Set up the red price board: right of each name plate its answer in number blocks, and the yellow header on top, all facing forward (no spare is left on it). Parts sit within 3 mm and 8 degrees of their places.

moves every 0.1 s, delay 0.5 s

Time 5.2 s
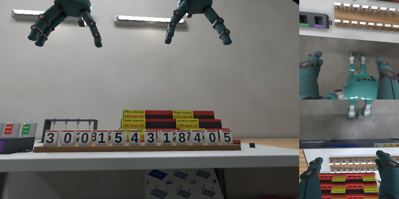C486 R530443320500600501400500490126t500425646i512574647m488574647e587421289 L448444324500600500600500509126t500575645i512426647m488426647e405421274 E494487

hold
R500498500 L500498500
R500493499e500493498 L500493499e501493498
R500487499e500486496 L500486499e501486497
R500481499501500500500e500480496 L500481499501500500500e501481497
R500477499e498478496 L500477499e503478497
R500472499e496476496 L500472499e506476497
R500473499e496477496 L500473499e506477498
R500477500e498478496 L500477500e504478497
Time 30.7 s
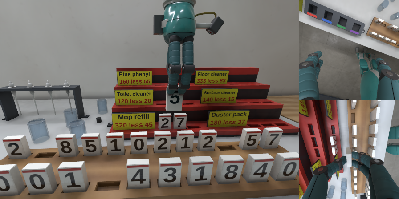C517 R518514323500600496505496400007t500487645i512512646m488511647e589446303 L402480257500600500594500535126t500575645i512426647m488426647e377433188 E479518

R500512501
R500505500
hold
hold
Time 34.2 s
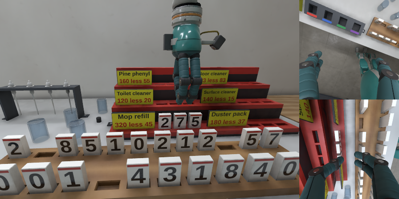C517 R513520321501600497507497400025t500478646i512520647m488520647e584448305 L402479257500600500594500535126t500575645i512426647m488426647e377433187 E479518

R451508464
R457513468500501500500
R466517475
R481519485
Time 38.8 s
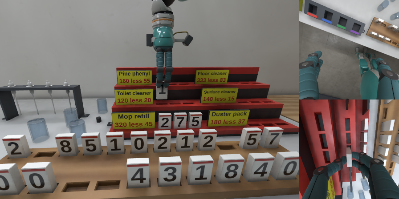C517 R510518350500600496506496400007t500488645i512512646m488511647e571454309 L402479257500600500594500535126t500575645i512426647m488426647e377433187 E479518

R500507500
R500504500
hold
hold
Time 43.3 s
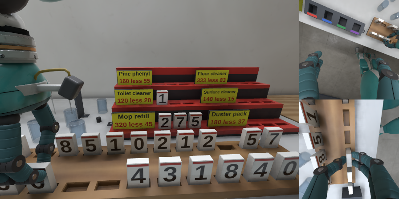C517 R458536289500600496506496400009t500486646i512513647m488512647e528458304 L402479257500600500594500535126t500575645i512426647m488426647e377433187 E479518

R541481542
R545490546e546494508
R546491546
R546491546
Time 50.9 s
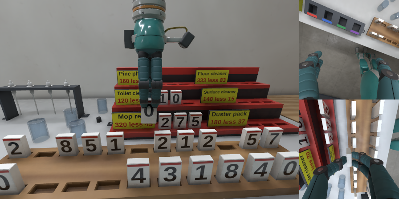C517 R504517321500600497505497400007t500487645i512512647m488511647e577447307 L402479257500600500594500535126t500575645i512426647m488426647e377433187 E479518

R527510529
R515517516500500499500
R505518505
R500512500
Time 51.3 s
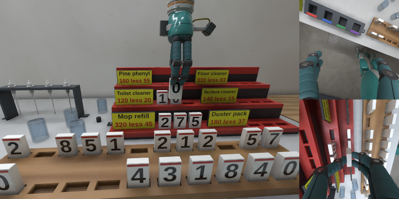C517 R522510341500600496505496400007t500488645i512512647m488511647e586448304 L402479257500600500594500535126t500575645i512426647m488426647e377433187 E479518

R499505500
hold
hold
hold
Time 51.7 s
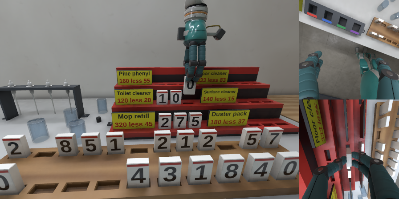C517 R531515351500600496505496400007t500488645i512512647m488511647e587451305 L402479257500600500594500535126t500575645i512426647m488426647e377433187 E479518

hold
R500503499500498500500
R499506499499497499500
R500507500499498499500
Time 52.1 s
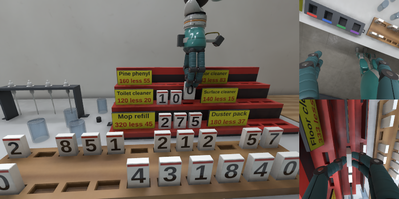C517 R531517351500600496505496400007t500488645i512512647m488511647e587452305 L402479257500600500594500535126t500575645i512426647m488426647e377433187 E479518

R500507500e497499501
R500508500
R499508500
R500508500
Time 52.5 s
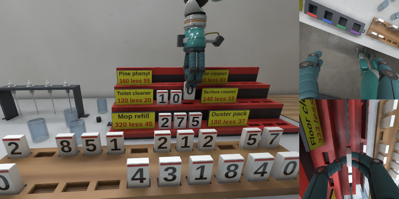C517 R531518351501600496507496400007t500488645i512512647m488511647e587453305 L402479257500600500594500535126t500575645i512426647m488426647e377433187 E479518

R500506500
R500504500
hold
hold
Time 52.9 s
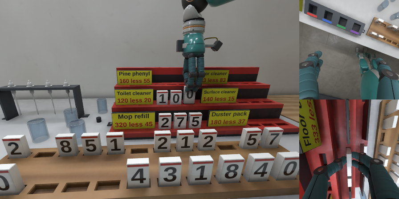C517 R531521351501600495508495400007t500488645i512512647m488511647e586453305 L402479257500600500594500535126t500575645i512426647m488426647e377433187 E479518

hold
R500501500t500506498i500495498m500495498
Rt500500499i500499500m500499500
R500501499t500499500i500502500m500501500
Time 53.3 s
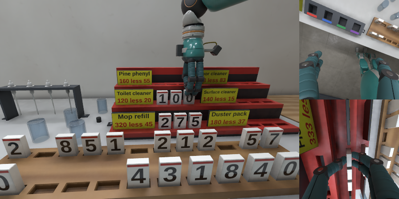C517 R531523351501600495508495400007t500488645i512512647m488511647e586454306 L402479257500600500594500535126t500575645i512426647m488426647e377433187 E479518

R500500499t500498500i500503500m500503500
R500496499t500497500i500504500m500504500
R500490498t500492500i500507500m500509500
R498478497t500494500m500507500
R493469494
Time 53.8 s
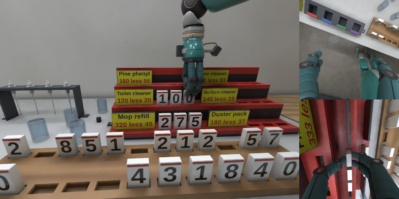C517 R531524351501600495508495400010t500486645i512513647m488512647e586454306 L402479257500600500594500535126t500575645i512426647m488426647e377433187 E479518

R477472482
R461484469
R452498461
R450509459500501500500
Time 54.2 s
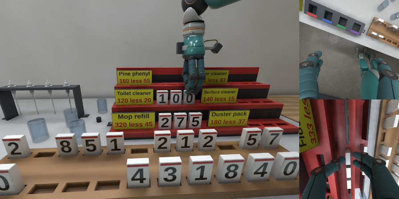C517 R531519350501600495508495400022t500479645i512519647m488519647e587452305 L402479257500600500594500535126t500575645i512426647m488426647e377433187 E479518

R450514459e470499506
R451515460500501501500e466499506
R451515460
R454517461
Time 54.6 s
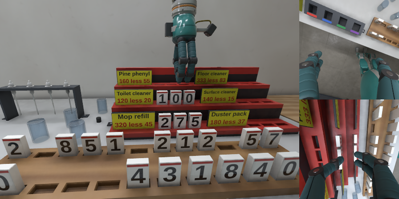C517 R516512338502600496508495400025t500479645i512521647m488521647e581448306 L402479257500600500594500535126t500575645i512426647m488426647e377433187 E479518

R461520468501500501500
R472526476
R485526486
R495521495
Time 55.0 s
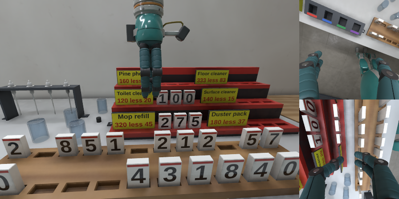C517 R495518321501600496506496400025t500479645i512521647m488521647e566448309 L402479257500600500594500535126t500575645i512426647m488426647e377433188 E479518

R499513500
R500505501
R500501500
hold
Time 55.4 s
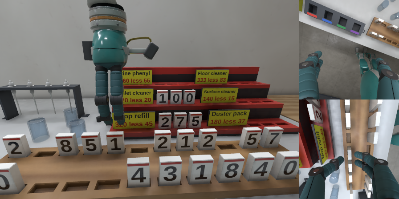C517 R482528310501600497506497400025t500479645i512521647m488521647e554453310 L402479257500600500594500535126t500575645i512426647m488426647e377433187 E479518

hold
hold
R500506501500501500500t500505500i500494499m500494499
R501512501
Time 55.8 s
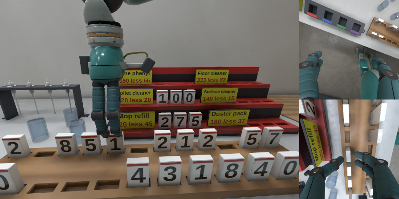C517 R481531310501600497506497400025t500479645i512521647m488521647e553455310 L402479257500600500594500535126t500575645i512426647m488426647e377433187 E479518

R501513501500501500500t500505500i500494500m500494500
R500509500t500505500i500495500m500495500
Rt500505500i500496500m500495500
R500502500t500505500i500495500m500495500
R500500500t500501500i500499500m500499500
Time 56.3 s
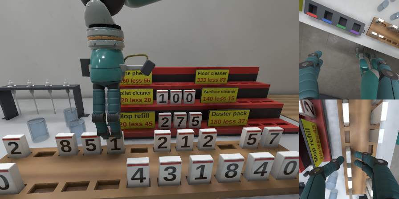C517 R482534310500600497505497400018t500482645i512517646m488517647e553456310 L402479257500600500594500535126t500575645i512426647m488426647e377433187 E479518

R500498500t500505497i500496498m500496498
R500489500t500510496i500493497m500493497
R500477502t500513494i500490496m500490496
R503462507i500491496
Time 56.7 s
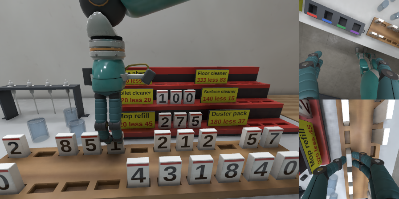C517 R482536310500600497505497400009t500486646i512513647m488513647e553457310 L402479257500600500594500535126t500575645i512426647m488426647e377433187 E479518

R507452514i500490496m500490496
R512452526
R517458536
R521466544e512487496
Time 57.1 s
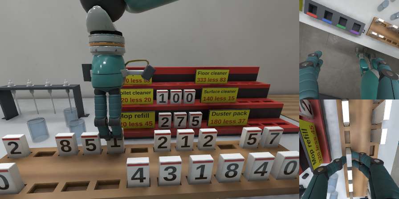C517 R482531310500600497505497400007t500488645i512512646m488512647e554455310 L402479257500600500594500535126t500575645i512426647m488426647e377433187 E479518

R523472549
R525478552
R527485553
R527487554
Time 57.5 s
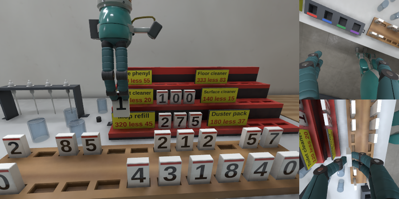C517 R487512321500600497505497400007t500488645i512512646m488512647e559447309 L402479257500600500594500535126t500575645i512426647m488426647e377433187 E479518

R525491552
R522498546
R518504538
R511511523
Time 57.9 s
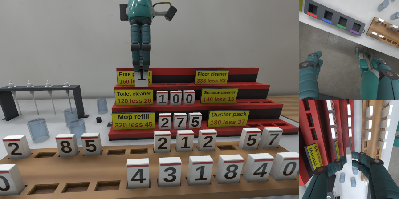C517 R498502343500600496505496400007t500488645i512512646m488512647e562445308 L402480257500600500594500535126t500575645i512426647m488426647e377433187 E479518

R505515510
R502511503
hold
R500501500
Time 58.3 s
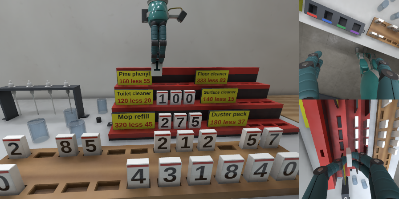C517 R508500362500600496505496400007t500488645i512512646m488512647e556449309 L402480257499600500594500535126t500575645i512426647m488426647e377433187 E479518

hold
hold
hold
R500503500499501500500
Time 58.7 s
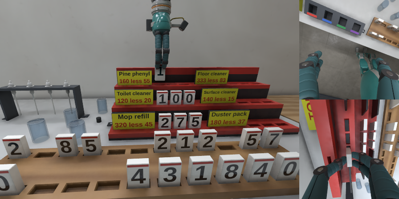C517 R509504365500600496505496400007t500488645i512512646m488512647e555452309 L402480257500600500594500535126t500575645i512426647m488426647e377433187 E479518

R500506500498501500500
R500508500498500500500
R500507500
R500507500
R500508500
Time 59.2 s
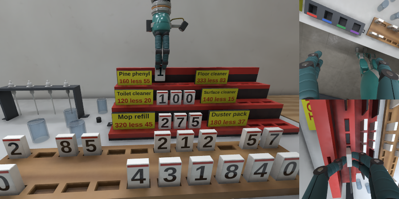C517 R509505365500600496504496400007t500488645i512512646m488512647e555452309 L402480257500600500594500535126t500575645i512426647m488426647e377433187 E479518

R500508500
R500507500
R500504500
hold
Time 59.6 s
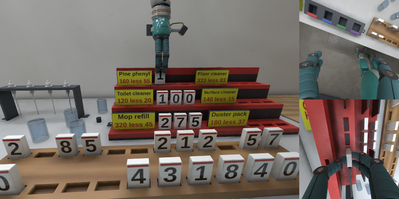C517 R509508365500600494504494400007t500488645i512512646m488512647e555454310 L402480257500600500594500535126t500575645i512426647m488426647e377433187 E479518

hold
hold
R500501500t500506498i500495498m500495498
R500502500t500499500i500499500m500499500
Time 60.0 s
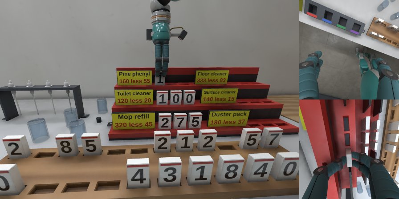C517 R509511365500600494504494400007t500488645i512512646m488512647e555455310 L402480257500600500594500535126t500575645i512426647m488426647e377433187 E479518

Rt500498500i500501500m500501500
R500501500t500497500i500503500m500503500
R500498500t500496500i500504500m500504500
R500492499t500492500i500507499m500507499
R497480496t500491501i500505500
R491471490t500495500m500504500
R479474475
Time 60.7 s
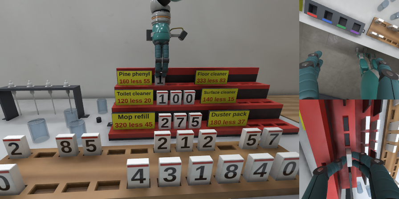C517 R509511365500600495504495400010t500487645i512513647m488514647e556455310 L402480257500600500594500535126t500575645i512426647m488426647e377433187 E479518

R467483460i500501500
R461492453
R459498451
R459503451e488491496
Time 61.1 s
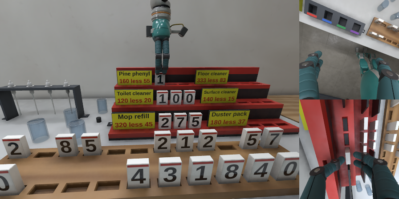C517 R508505363500600494504494400024t500479645i512519646m488520646e555451309 L402480257500600500594500535126t500575645i512426647m488426647e377433187 E479518

R460506451
R460507451500499500500
R460509451
R460511452
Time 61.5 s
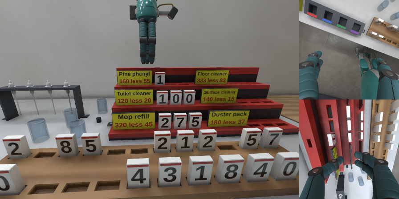C517 R494499347500600495504495400025t500478645i512520646m488521647e554446308 L402480257500600500594500535126t500575645i512426647m488426647e377433187 E479518

R460513452
R461517453500500501500
R462521454
R465527456
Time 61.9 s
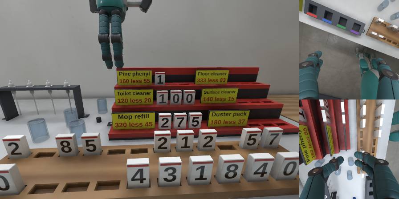C517 R476502325501600495505495400025t500478645i512520646m488521647e545444306 L402480257500600500594500535126t500575645i512426647m488426647e377433187 E479518

R468532461
R476537471500500500500
R485538481
R493532490
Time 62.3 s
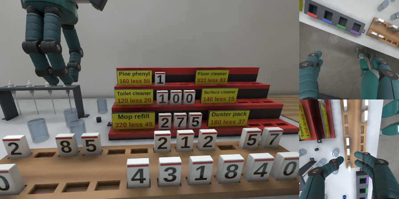C517 R459508305500600496505496400025t500478645i512520646m488521647e530446302 L402480257499600500594500535126t500575645i512426647m488426647e377433187 E479518

R498523497
R500512499
R500504500
hold
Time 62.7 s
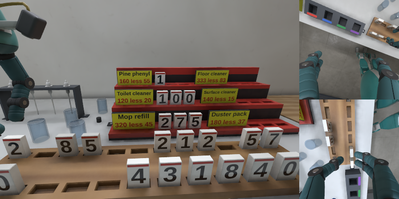C517 R446523290501600496505496400025t500478645i512520646m488521647e518453298 L402480257500600500594500535126t500575645i512426647m488426647e377433187 E479518

hold
R501509501501499500500t500504500i500495500m500495500
R501517502
R500516501i500495500m500495500
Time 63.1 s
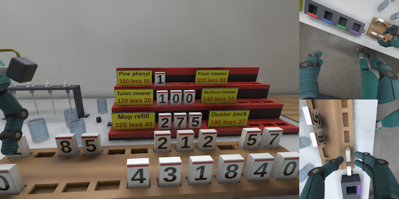C517 R445531288500600496505496400025t500478645i512520646m488521647e517457298 L402479257500600500594500535126t500575645i512426647m488426647e377433187 E479518

R499510501t500504500i500495500m500495500
R500506500i500495500m500495500
Rt500504501i500495500m500495500
Rt500504501i500495500m500495500
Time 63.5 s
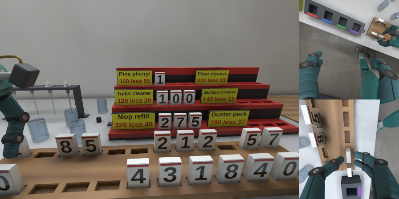C517 R445535288501600496506496400019t500481645i512517647m488518647e517459298 L402480257500600500594500535126t500575645i512426647m488426647e377433187 E479518

R500497500t500499500i500498500m500495500
R500488500t500504498i500497499m500496499
R501477502t500510496i500494497m500494497
R508463509t500514494i500491496m500492496
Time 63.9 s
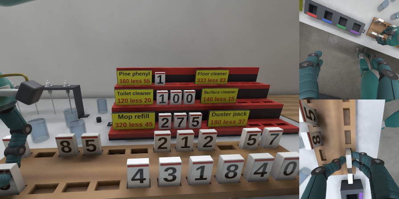C517 R445538289501600497506497400010t500485645i512512647m488512647e516460298 L402480257500600500594500535126t500575645i512426647m488426647e377433187 E479518

R516455517m500492496
R527461529t500513495i500490496m500490496
R536472539
R540479544
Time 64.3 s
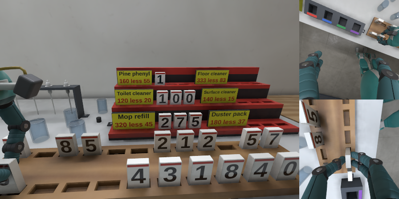C517 R445533289501600497506497400008t500485646i512511647m488510647e517458298 L402480257500600500594500535126t500575645i512426647m488426647e377433187 E479518

R541481544
R542482544
R542483544
R541483544e533492503
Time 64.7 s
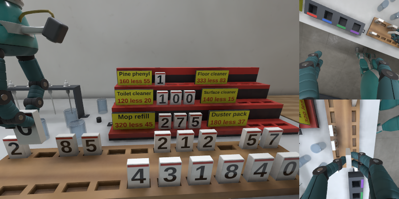C517 R456517300500600497506497400007t500486645i512510647m488510647e530449303 L402480257500600500594500535126t500575645i512426647m488426647e377433187 E479518

R541483545
R541482545
R542483544
R542482544
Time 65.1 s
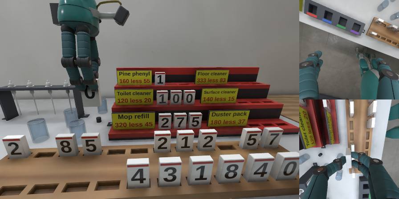C517 R475509319500600497506497400007t500486645i512510647m488510647e548446307 L402480257500600500594500535126t500575645i512426647m488426647e377433187 E479518

R542484545
R541488545
R541493544
R536504537
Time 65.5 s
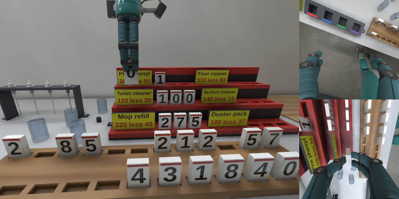C517 R493501339500600496506496400007t500486645i512510647m488510647e559444308 L402479257500600500594500535126t500575645i512426647m488426647e377433187 E479518

R528514528
R515519517
R505518507
R500512501
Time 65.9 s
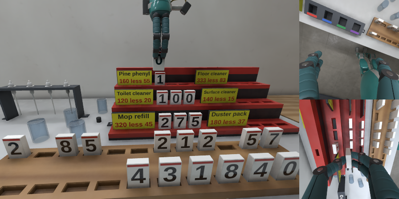C517 R511495358500600496506496400007t500487645i512510647m488510647e564445308 L402479257500600500594500535126t500575645i512426647m488426647e377433187 E479518

R500505500
hold
hold
hold
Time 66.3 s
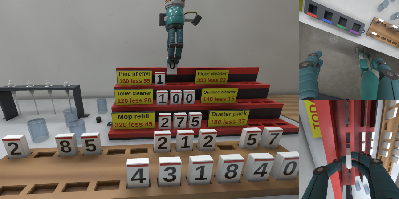C517 R519503366500600496506496400007t500487645i512510647m488511647e564450309 L402479257500600500594500535126t500575645i512426647m488426647e377433187 E479518

R501506498500501500500
R502512497
R502514498
R500512499
R500510500
